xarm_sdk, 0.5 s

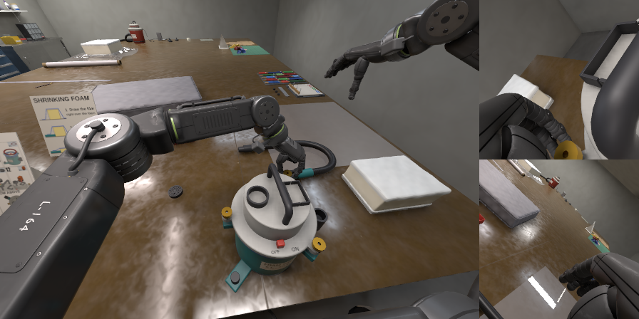R 547 -347 422, 25 6 -97, 94 20 26, 81, tips 13 -10 103, 18 89 104, 3 90 105, -11 90 102, -24 88 86. L 426 -197 223, 0 0 -100, 34 94 0, 16, tips 13 -24 104, 20 -54 105, 5 -51 104, -8 -36 47, -18 -36 43. Base. Head -8 43. Camera 135 -14 569, 72 -10 -68, -14 -99 0
right.set_servo_cartesian([546.8, -346.6, 422.2, 165.0, -0.1, 102.0])
right.set_gripper_position(850)
right.move_thumb(12.6, -10.3, 103.3)
right.move_index(17.7, 89.0, 104.3)
right.move_middle(3.3, 89.5, 105.2)
right.move_ring(-10.5, 89.9, 102.2)
right.move_little(-23.7, 87.9, 85.7)
left.set_servo_cartesian([426.4, -197.1, 222.6, -179.8, -0.1, 160.0])
left.set_gripper_position(169)
left.move_thumb(13.4, -23.7, 104.5)
left.move_index(19.5, -54.0, 105.4)
left.move_middle(4.6, -50.7, 104.4)
left.move_ring(-8.2, -36.2, 47.3)
left.move_little(-18.5, -35.5, 42.9)
base.move(0.0, 0.0, 0.0)
head.move(-8.2, 43.0)

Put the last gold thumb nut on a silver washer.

right.set_servo_cartesian([547.6, -347.2, 421.8, 165.0, -0.2, 102.0])
right.move_thumb(12.5, -10.3, 103.3)
right.move_middle(3.3, 89.5, 105.3)
right.move_ring(-10.6, 89.9, 102.2)
left.set_servo_cartesian([426.7, -196.9, 236.9, -179.9, -0.2, 160.0])
left.set_gripper_position(11)
left.move_thumb(15.9, -45.0, 97.1)
left.move_index(18.0, -39.4, 100.3)
left.move_middle(5.4, -47.1, 103.4)
left.move_ring(-8.3, -35.4, 47.0)
left.move_little(-18.2, -35.6, 43.0)
base.move(-0.1, 0.1, 0.0)
